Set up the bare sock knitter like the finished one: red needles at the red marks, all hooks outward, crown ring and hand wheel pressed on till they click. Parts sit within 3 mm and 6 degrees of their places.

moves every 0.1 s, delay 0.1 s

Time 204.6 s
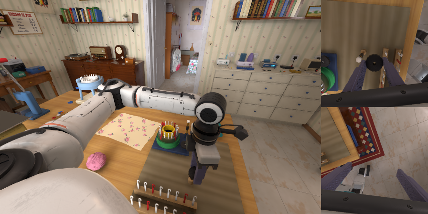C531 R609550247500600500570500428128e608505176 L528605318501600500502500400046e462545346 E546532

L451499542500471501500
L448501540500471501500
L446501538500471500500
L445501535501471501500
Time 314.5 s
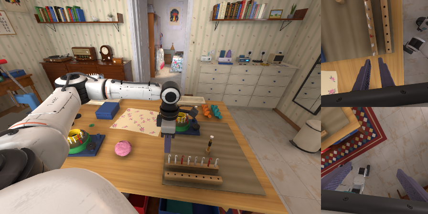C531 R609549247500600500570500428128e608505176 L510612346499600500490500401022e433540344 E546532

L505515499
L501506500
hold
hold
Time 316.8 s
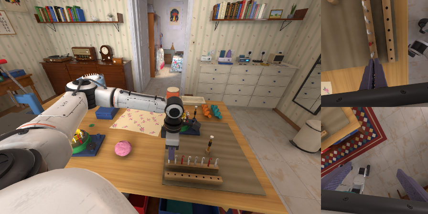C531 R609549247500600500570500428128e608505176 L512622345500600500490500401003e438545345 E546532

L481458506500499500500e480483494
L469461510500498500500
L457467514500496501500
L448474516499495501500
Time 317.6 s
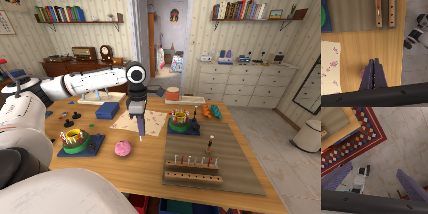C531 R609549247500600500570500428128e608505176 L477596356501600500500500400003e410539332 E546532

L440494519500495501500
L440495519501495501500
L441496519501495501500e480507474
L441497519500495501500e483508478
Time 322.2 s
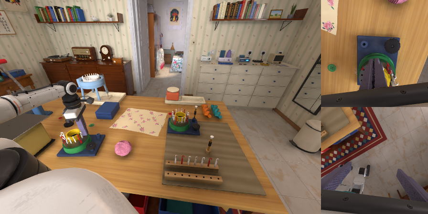C531 R609549247500600500570500428128e608505176 L398622381500600500522500402011e387545307 E546532

L500485500
L500477500
L502472499
L511473497
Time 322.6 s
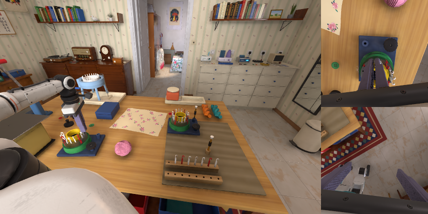C531 R609549247500600500570500428128e608505176 L398614381500600500522500402006e387545307 E546532

L524477493500501500516
L540482488500502500500
L552487484500503500500e502503503
L559491482500504500500
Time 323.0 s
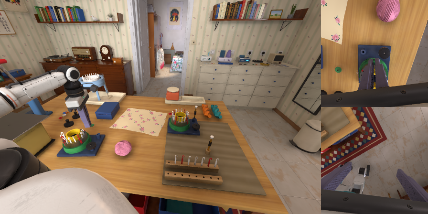C531 R609549247500600500570500428128e608505176 L412604377500600500520500402006e387544306 E546532

L561494482499505500500
L562496482499506499500
L563498482499506499500
L563499482499505499500
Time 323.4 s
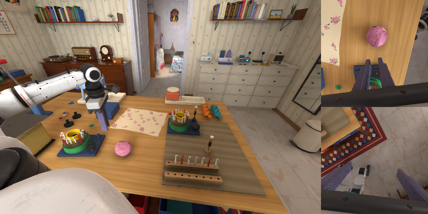C531 R609549247500600500570500428128e608505176 L438602369499600500512500401022e390544311 E546532

L562499482500505499500
L562500481500506499500
L562500481500506499500
L561502482499505499500
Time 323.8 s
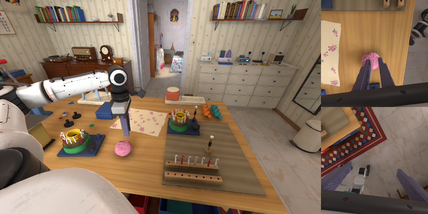C531 R609549247500600500570500428128e608505176 L466601361499600500504501400022e399541323 E546532

L561504482499505499500
Re500500500 L561505482500505499500e545492529
L561507482500505499500
L560510482500505499500
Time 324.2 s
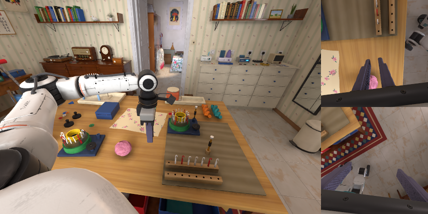C531 R609549247500600500570500428128e608505176 L493603353500600500496500400022e417539336 E546532

L557516482500505500500
L549521486
L537525489500501499500
L521523494
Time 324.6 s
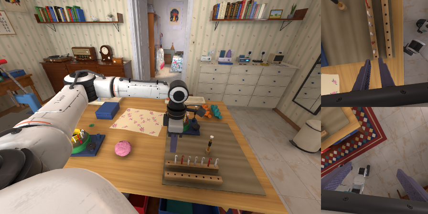C531 R609549247500600500570500428128e608505176 L516611345499600500490500400022e440538345 E546532

L509518498e508504502
L503510500e502501501
Le499500500
hold
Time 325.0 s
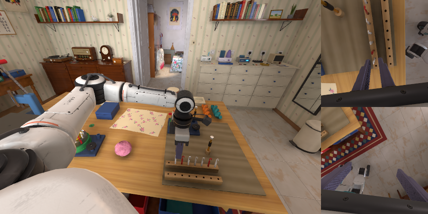C531 R609549248500600500570500428128e608505176 L520618344500600500490500400022e446541346 E546532

hold
L500511500
L500522500
L499526500
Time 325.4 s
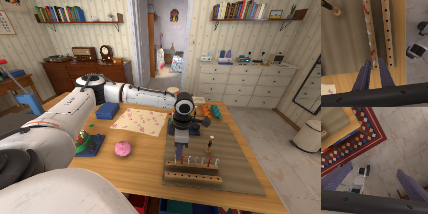C531 R609549247500600500570500428128e608505176 L520621344500600500490500400022e446541346 E546532

L500522500
L500513500
hold
hold
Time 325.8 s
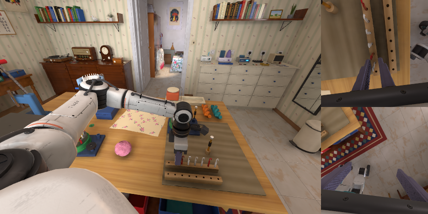C531 R609549247500600500570500428128e608505176 L520629344500600500490500400022e447545346 E546532

L500500500500501500478
hold
hold
hold
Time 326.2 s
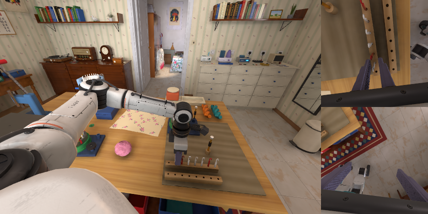C531 R609549247500600500570500428128e608505176 L520629344500600500489500401022e447545346 E546532

hold
hold
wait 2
L500490500
L499480501
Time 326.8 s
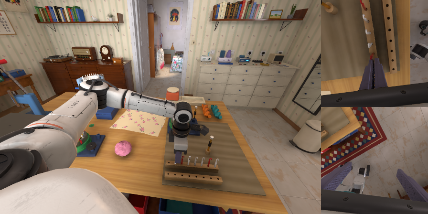C531 R609549247500600500570500428128e608505176 L520629344500600500489500401003e447545346 E546532

L497469501500499500500
Re500501500 L494462502e491484499
L483460505499498500500e483484497
L471463509499496500500e472489494
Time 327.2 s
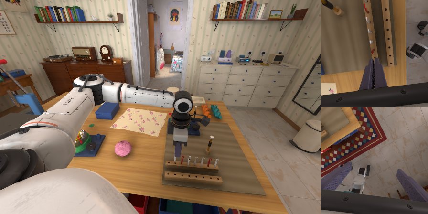C531 R609549247500600500570500428128e608505176 L519616345500600501490501400003e444540346 E546532

L459469514500494500500e462493490
L450474517500492501500e456497486
L446479518500490501500e455501482
L444484519500489501500e455502478
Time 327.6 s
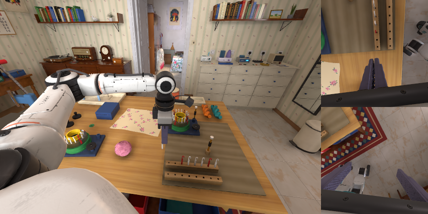C531 R609550247500600500570500428128e608506176 L502602350501600500499500400003e427537341 E546532

L443489519500490501500
L442491519500490501500
L442492520500489501500
L442494520500489501500
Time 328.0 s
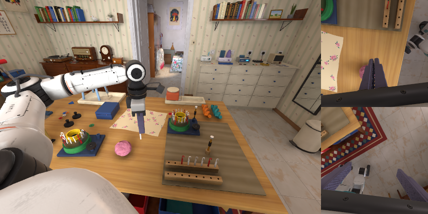C531 R609549247500600500570500428128e608505176 L477596359501600500515500401003e408539331 E546532

L442495520500490501500
L441496520500490501500
L441498520500490501500
L442499519500490501500e486508481
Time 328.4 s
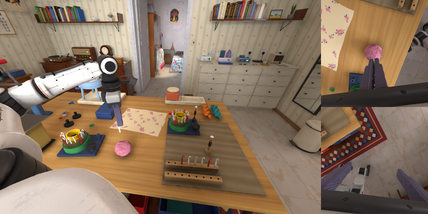C531 R609549247500600500570500428128e608505176 L451593368501600500531499405003e396542319 E546532

L442499520501489501500
L442500520501489501500
L442501520500490501500
L442504520500490501500
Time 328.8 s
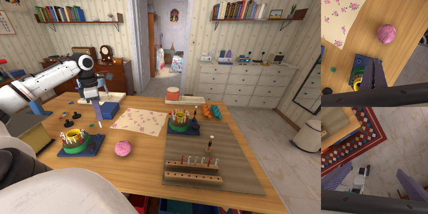C531 R609549247500600500570500428128e608505176 L425593376501600500546499411003e391544312 E546532

L445511519501492501500
L451518518501494501500e501503500
L466527513
L482533508501499501500
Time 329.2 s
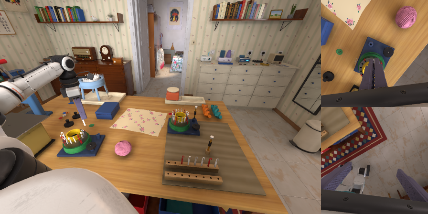C531 R609549247500600500570500428128e608505176 L401597384501600499556499417003e390545312 E546532

L493529504
L498521502
L501511501
hold
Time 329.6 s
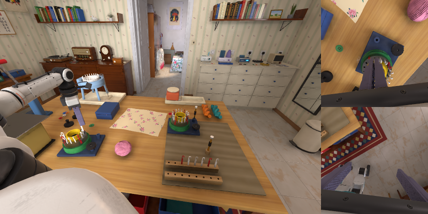C531 R609549247500600500570500428128e608505176 L396610386500600500557500418003e390545311 E546532

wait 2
L500500500
L500501500
L501503500
L501505500
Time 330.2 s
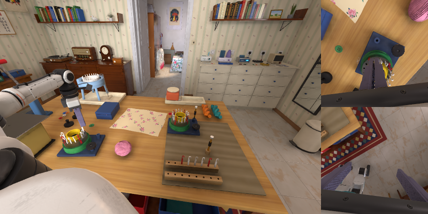C531 R609549247500600500570500428128e608505176 L396611386500600500557500418003e390545311 E546532

L500506500
L500506500
L500506499
L500505500
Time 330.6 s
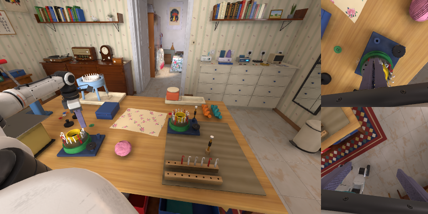C531 R609549247500600500570500428128e608505176 L396613386500600500557500418003e390545311 E546532

L500505500
L500506500
L500506500
L500505500
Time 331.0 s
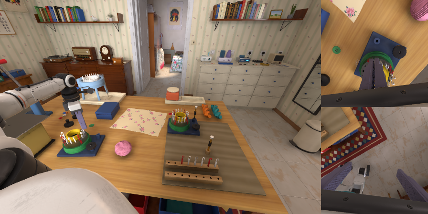C531 R609549247500600500570500428128e608505176 L396615386500600500557500418003e390545311 E546532

L500505500
L500506500
L500506500
L500505500
